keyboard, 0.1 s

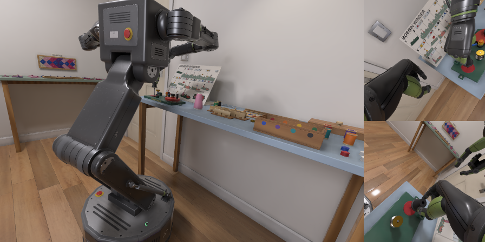R -188 87 1223, 0 100 -1, -83 0 56, 11, tips 16 28 125, 16 63 126, 6 45 62, -10 43 56, -22 42 51. L -279 -10 1351, 0 100 0, -93 1 -35, 9, tips 15 -30 125, 15 -64 126, 6 -43 74, -10 -40 66, -22 -39 59. Base. Camera 1005, 3 28 96, 100 -9 0

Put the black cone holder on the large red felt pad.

R> d1 f1 x11 L> x1
